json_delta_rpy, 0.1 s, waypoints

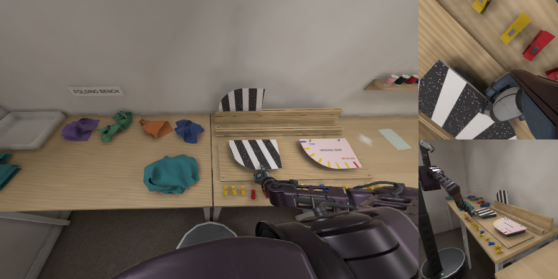R 360 -325 50, 97 -18 -14, -15 -1 -99, 0, tips 12 35 104, 20 45 105, 5 44 105, -9 36 47, -18 35 42. Base. Head -12 53. Camera 122 -18 672, 59 -12 -80, -21 -98 0

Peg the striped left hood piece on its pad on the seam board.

{"arm": {"position": {"x": 0.9, "y": -0.7, "z": -4.7}, "rotation": {"roll": -0.1, "pitch": -0.3, "yaw": 0.0}, "thumb": {"thumb_x": 3.0, "thumb_y": 25.9, "thumb_z": -13.9}, "index": {"index_x": -3.0, "index_y": -12.0, "index_z": -6.0}, "middle": {"middle_x": -1.5, "middle_y": -15.1, "middle_z": -10.0}, "ring": {"ring_x": -0.2, "ring_y": 0.2, "ring_z": -0.1}, "little": {"little_x": 0.5, "little_y": 0.0, "little_z": 0.4}}, "base": {"forward": 0.0, "left": -0.2, "turn_left": 0.0}, "head": {"pan": 0.1, "tilt": 0.0}}
